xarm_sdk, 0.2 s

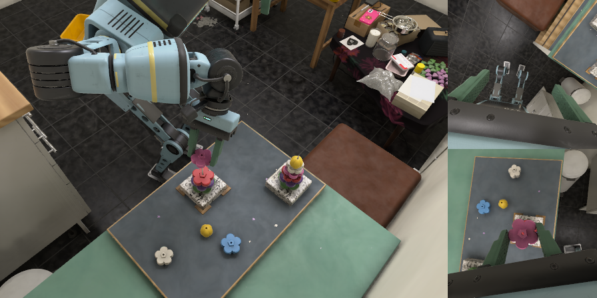R 438 -454 182, -1 -45 -89, -100 1 0, 47. L 431 -34 345, 0 0 -100, 0 -100 0, 110. Base. Camera 648 -824 835, -22 52 -83, 90 42 2
right.set_servo_cartesian([437.8, -454.1, 182.3, 179.8, -26.9, -90.4])
right.set_gripper_position(365)
left.set_servo_cartesian([430.9, -34.5, 345.2, 180.0, 0.0, 0.0])
left.set_gripper_position(850)
base.move(0.0, 0.0, 0.0)

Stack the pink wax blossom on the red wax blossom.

right.set_servo_cartesian([437.7, -454.2, 170.5, 179.9, -26.9, -90.4])
right.set_gripper_position(289)
left.set_servo_cartesian([430.8, -34.5, 345.2, 180.0, 0.0, 0.0])
base.move(0.2, 0.1, 0.0)
